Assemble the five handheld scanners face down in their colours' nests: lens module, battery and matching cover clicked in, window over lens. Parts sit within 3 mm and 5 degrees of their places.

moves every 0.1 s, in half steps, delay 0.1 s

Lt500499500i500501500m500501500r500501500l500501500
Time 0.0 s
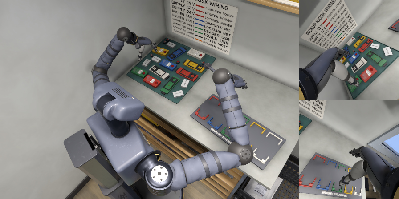C554 R571726414500600500582500557096t515488623i521606624m504606625r487607622l472604602e562716330 L467722492500600500418500443096t515512623i521394624m504394625r487393622l472396602e391731474

L514514488496506499500t500491501i500509501m500509500r500509500l500507504e490494499
L535538469490516497500t500489501i500513501m500512500r500512500l500508504e479488495
L557566442481526493500t500485501i500514501m500512500r500512500e491512493
L578588412469534489500t500487500i500512500m500512500r500512500l501507503
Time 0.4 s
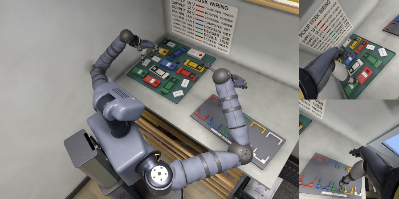C554 R571726414500600500582500557096t515488623i521606624m504606625r487607622l472604602e562716330 L472727487501600495414499450083t515503624i521405625m504403625r487403622l472402606e389730474

L583594389464538486500t500487500i500512500m500512500r500512500l501508503
L577588378462538486500t500494500i500509500m500512500r500511500l500512503
L562576368458534484500t500494500i500505500m500505500r500505500l500509501
L551562360454532481500t500499500i500501500m500499500r500504500l500506500
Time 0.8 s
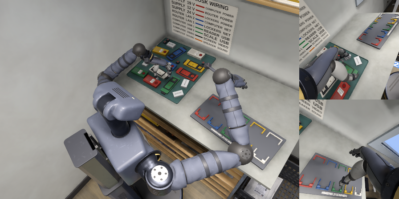C554 R571726414500600500582500557096t515488623i521606624m504606625r487607622l472604602e562716330 L489747461505594467403497477057t515490624i521419626m504418625r488417622l472414610e396745471

L541546359454528481500t500487499i500506499m500502499r500502500
L533532357452526481500t500499500i500501500m500502500
L525518360448524482500t501488499i500506500m500505500e526586431
L518504363448520482500t500505500i500497500m500501500
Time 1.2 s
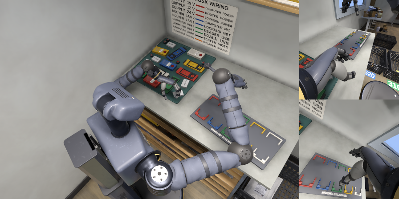C554 R571726414500600500582500557096t515488623i521606624m504606625r487607622l472604602e562716330 L497755429506576435400506497047t515483624i521422625m504419625r488419622l473417609e403763461

L510490368446516482500t500504500
L504476375444514482500i500496500m500499500
L498462389444512482500
L495452398442510483500
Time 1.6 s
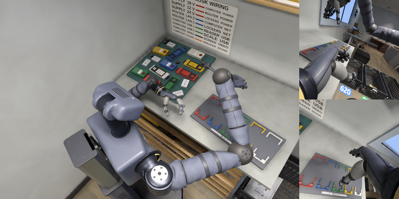C554 R571726414500600500582500557096t515488623i521606624m504606625r487607622l472604602e562716330 L499751400505543410402520504051t515486624i521420625m504420625r488419622l473417609e407779444

L491442412442506485500
L489434424441504487500e504540391
L487426439439504487500
L487422454439502487500e495520410
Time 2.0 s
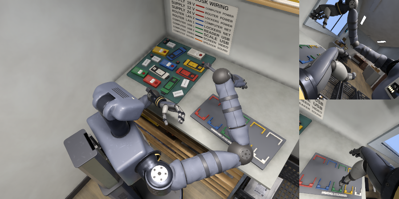C554 R571726414500600500582500557096t515488623i521606624m504606625r487607622l472604602e562716330 L497733380502493400406532496052t515486624i521420625m504420625r488419622l473417609e408791416

L488432470447500490500e485506449
L490448486458498494500e485502476
L495470495474498498500e490500488
L498488500
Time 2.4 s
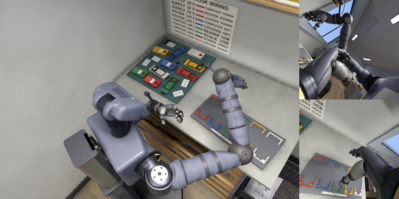C554 R571726414500600500582500557096t515488623i521606624m504606625r487607622l472604602e562716330 L494721376502464407407535485052t515486624i521420625m504420625r488419622l473417609e406792409

hold
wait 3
Ri501500500r500489501l500498501
Ri502500500m501500500r500458494l502476507
Rm502500500r502436467l506446496
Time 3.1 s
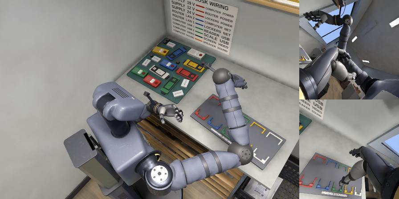C554 R571726414500600500582500557096t515488623i521606624m504606625r487605622l472604602e562716330 L494720376502462408407534484052t515486624i521420625m504420625r488419622l473417609e405792409

Rm502500500r503448447l507438468
Ri501500500r502475456l504461454
Rl502488462
hold
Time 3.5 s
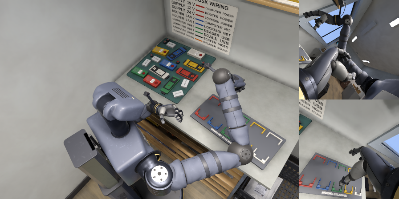C554 R571726414500600500582500557096t515488623i523606624m506606625r490540575l478538577e562716330 L494720376502462408407534484052t515486624i521420625m504420625r488419622l473417609e405792409

Rr500501495l501500494
R499500492500502500500l500500498
R499500480500504500500
R501500456500508500500
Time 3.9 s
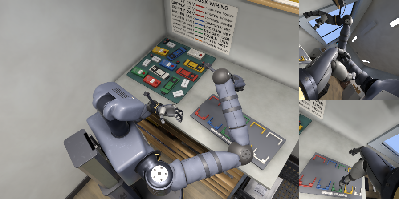C554 R571726414500600500583500556096t515488623i524605624m506606625r490540568l479539560e562716329 L494720376502462408407534484052t515486624i521420625m504420625r488419622l473417609e405792409

R500498429500512500500e516482434
R498498405500518500500e519456402
R497498384500522500500e512440380 Le497496495
R498500374500524502500e502456379
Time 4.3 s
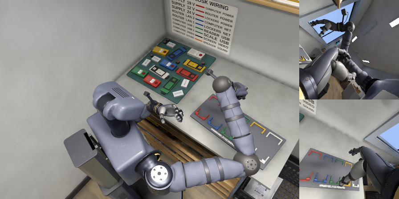C554 R571726396501600500588499547096t515488623i524605624m506606625r490540567l478539560e565709309 L495720376502462407407534484052t515486624i521420625m504420625r488419622l473417609e405791408

R498500374500524502500e490462377
R499500387498522502500e485478395
R499498401498518502500e482494414
R499498427498514502500
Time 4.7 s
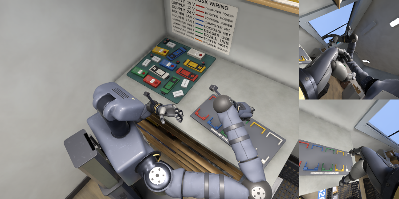C554 R570726373501600501595499532096t515488623i524605624m506606625r490540567l478539560e563704290 L495720376502462407407534484052t515486624i521420625m504420625r488419622l473417609e405792409

R499498453498510500500
R499500478
hold
R500500500
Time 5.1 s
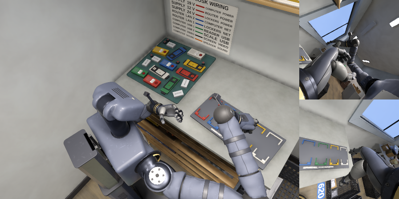C554 R570726361500600500597500525096t515488623i524605624m506606625r490540567l478539560e561704280 L495720376502462407407534484052t515486624i521420625m504420625r488419622l473417609e405792408

hold
hold
B500500502
B500500507
B500500515
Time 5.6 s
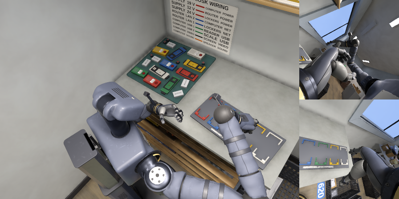C554 R570726362500600500597500526096t515488623i524605624m506606625r490540567l478539560e561704280 L494720376502462407407534484052t515486624i521420625m504420625r488419622l473417609e405792408

B500500524
B500500531
B500500538
B500500544
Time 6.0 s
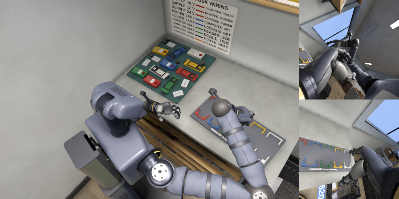C554 R568726372500600500594500533096t515488623i524605624m506606625r490540567l478539560e564704289 L492720381509462408409534477052t515486624i521420625m504420625r488419622l473417609e401792406

R500500502 B500500550
B500500556
B500500562
L498500502 B500500567
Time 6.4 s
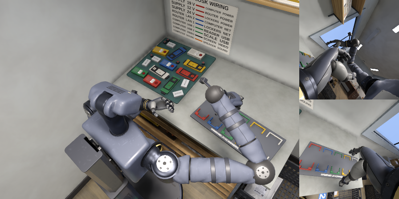C554 R560726396500600500587500550096t515488623i524605624m506606625r490540567l478539560e573704315 L484720390526462411415534460052t515486624i521420625m504420625r488419622l473417609e389792398

R498498502 B500500571
B500500574
B500500577
B500500580
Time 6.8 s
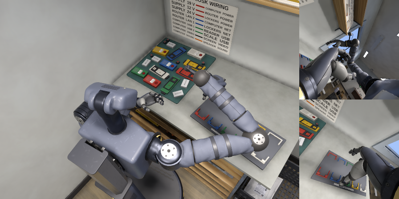C554 R548726419500600500575500566096t515488623i524605624m506606625r490540567l478539560e575704338 L473720399543462418424534445052t515486624i521420625m504420625r488419622l473417609e380792390

B500500582
B500500583
B500500583
B500500583
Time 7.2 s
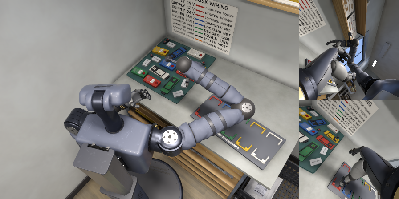C554 R522725447500600500554500584096t515488623i524605624m506606625r490540567l478539560e570704381 L456720407564462433442534426052t515486624i521420625m504420625r488419622l473417609e369792370

B500500582
B500500580
B500500578
B500500575
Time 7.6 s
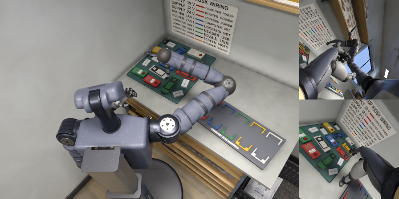C554 R494725465500600500532500595096t515488623i524605624m506606625r490540567l478539560e556704413 L440720410578462451462534414052t515486624i521420625m504420625r488419622l473417609e364792353

B500500571
B500500566
B500500561
B500500555
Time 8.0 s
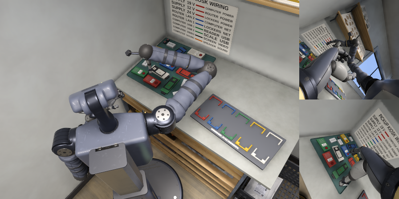C554 R468725474501600500512500599096t515488623i524605624m506606625r490540567l478539560e539704436 L426720409587462468481534408052t515486624i521420625m504420625r488419622l473417609e363792338

B500500549
R502500498 B500500543
B500500536
R502500500500500502500 L502500500 B500500529
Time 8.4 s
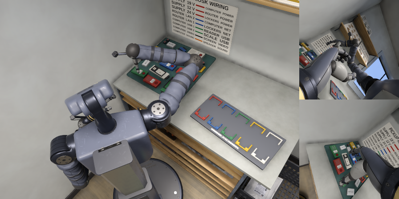C554 R451726477501600500500500600096t515488623i524605624m506606625r490540567l478539560e529704446 L418720408590462479492534406052t515486624i521420625m504420625r488419622l473417609e364792330

B500500522
R502500500 B500500515
B500500507
R502500498 B505500501
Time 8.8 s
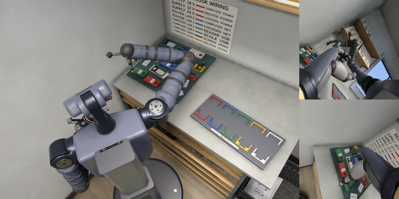C554 R443726478500600500494500600096t515488623i524605624m506606625r490540567l478539560e521705453 L414720407591462484498534406052t515486624i521420625m504420625r488419622l473417609e366792325

B518500500
B533500500
B545500500
B553500500
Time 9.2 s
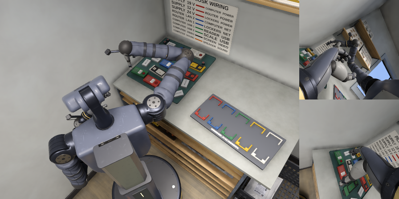C554 R440725486499600500494499600096t515488623i524605624m506606625r490540567l478539560e519705459 L411720415591462484498534406052t515486624i521420625m504420625r488419622l473417609e363792332

L500500502 B556500500
B554500500
B546500501
B534500501
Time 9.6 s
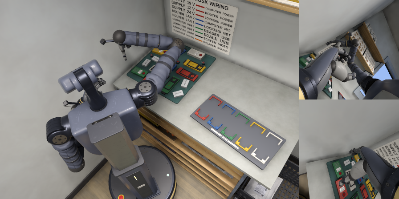C554 R430726509500600500494500600096t515488623i524605624m506606625r490540567l478539560e509705481 L401720437591462484498534406052t515486624i521420625m504420625r488419622l473417609e353792353

B518500500
B505500496
B500500486
B499500471
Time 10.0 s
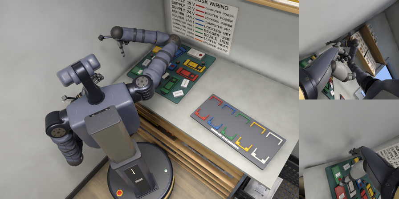C554 R428726514500600500494500600096t515488623i524605624m506606625r490540567l478539560e505705490 L399720444591462483497534406052t515486624i521420625m504420625r488419622l473417609e349792362

R501502504 B500500457
R503502505 L501502504500502500500 B500500445
L504500501 B500500436
R503498496 B500500430
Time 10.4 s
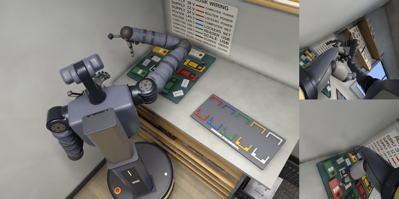C554 R447726512500600500508500600096t515488623i524605624m506606625r490540567l478539560e518705478 L408720446588462470483534407052t515486624i521420625m504420625r488419622l473417609e348792371

B500500428
R500500500 B500500430
B500500434
B500500442
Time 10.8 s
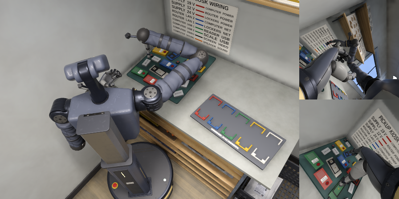C554 R478726502500600500532500595096t515488623i524605624m506606625r490540567l478539560e541705449 L424720447578462450462534414052t515486624i521420625m504420625r488419622l473417609e348792390

B500500452
L498500500 B500500465
R496500501 B500500480
hold
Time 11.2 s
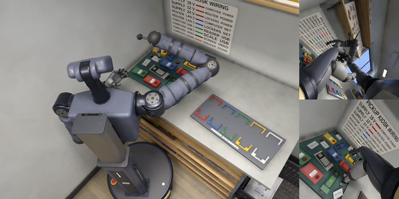C554 R491726494500600500542500591096t515488623i524605624m506606625r490540567l478539560e547705436 L432720446572462442453534419052t515486624i521420625m504420625r488419622l473417609e350792397

L496500501
R498500502
hold
hold
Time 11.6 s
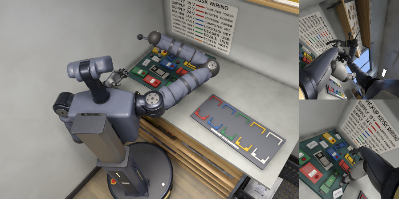C554 R491726495500600500542500591096t515488623i524605624m506606625r490540567l478539560e548705435 L431720446572462442452534419052t515486624i521420625m504420625r488419622l473417609e350792398

R509508507500496500500t500502501i500496501m500498500
R518518517500488500500t500510501i500486501m500489500
R534534531500478500500t500511501i500486501m500488500
R550550546500470500500t500513501i500489500m500488500
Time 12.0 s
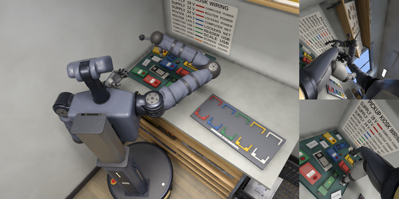C554 R493728497500600500536500593089t515494624i524596626m506600625r490540567l478539560e549706434 L431720446572462442452534419052t515486624i521420625m504420625r488419622l473417609e350792398

R564564562500462500500t500505500i500497500m500495500
R567572577500454500500t500505500i500498500m500495500
R563580590502450500500t500504500i500498500m500498500r500500499
R552584599502450500500t500520500i499490500m500491499r500500497l501500498
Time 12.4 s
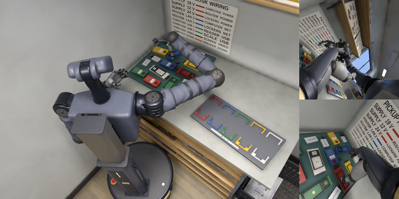C554 R508745514500600499502501600071t515503624i524589626m506591625r490540566l478539560e553714426 L431720446572462442452534419052t515486624i521420625m504420625r488419622l473417609e350792398

R535588604502450500500t500507500i500498500m500497500r500500499l501500500e478526541
R518586608504450501500t501520498i500491500m500489499r500500498l500500498e462530563
R503578606504454501500t500491500i501505500m500503501r500500501l500500501
R491570600502456500500m500503500
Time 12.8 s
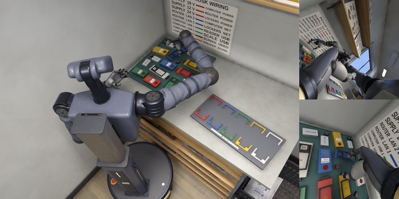C554 R514763537500600499466501594048t516519624i524582626m506582625r490540565l479539558e545721439 L431720446572462442452534419052t515486624i521420625m504420625r488419622l473417609e350792398

R485562589502460500500
R482554578502466498500
R483544558502474498500
R486528536502482500500
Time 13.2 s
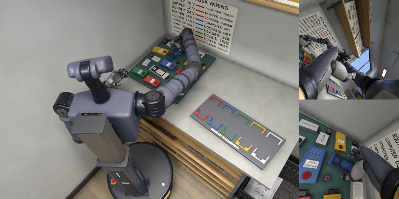C554 R511774552500600499445501583067t515506625i524588626m506588625r490540566l479539560e531726454 L431720446572462442452534419052t515486624i521420625m504420625r488419622l473417609e350792398

R493516519
hold
hold
hold
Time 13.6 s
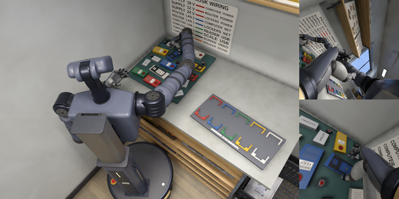C554 R510777556500600500440500580067t515506625i524588626m506588625r490540566l479539560e522726460 L431720446572462442452534419052t515486624i521420625m504420625r488419622l473417609e350792398

R498502500
R502512500
R506522501
R504528501
